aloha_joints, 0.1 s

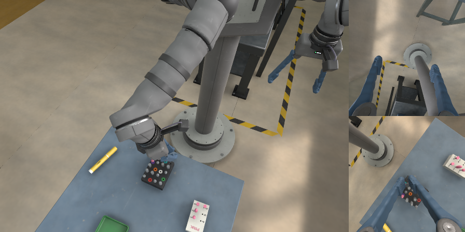R joints 112 -16 131 78 37 98 -6, 583 -288 112, -10 32 -94, 96 30 0, 9. L joints 106 38 -89 119 -111 114 -158, 416 121 230, 0 0 -100, -37 -93 0, 124. Camera 860 -294 734, -56 4 -83, 7 100 0
[1.851, 0.668, -1.556, 2.072, -1.944, 1.993, -2.765, 1.00, 1.956, -0.272, 2.295, 1.359, 0.651, 1.704, -0.109, 0.07]

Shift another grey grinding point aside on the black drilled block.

[1.851, 0.668, -1.556, 2.073, -1.944, 1.993, -2.765, 1.00, 1.945, -0.197, 2.297, 1.282, 0.600, 1.721, -0.105, 0.07]
